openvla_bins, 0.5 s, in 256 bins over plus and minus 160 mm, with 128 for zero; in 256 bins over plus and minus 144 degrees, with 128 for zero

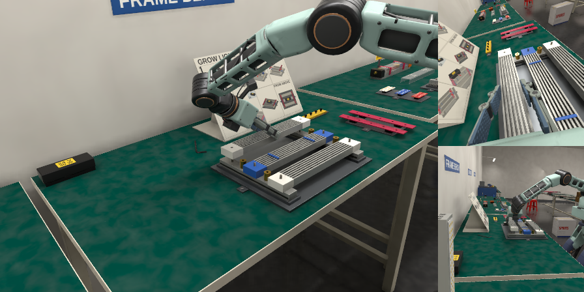R 144 -45 1052, 63 32 70, 64 30 -71, 49. Base. Camera 1302, -5 -90 -43

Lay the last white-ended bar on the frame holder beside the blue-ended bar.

128 139 134 128 128 128 71 128 128 128
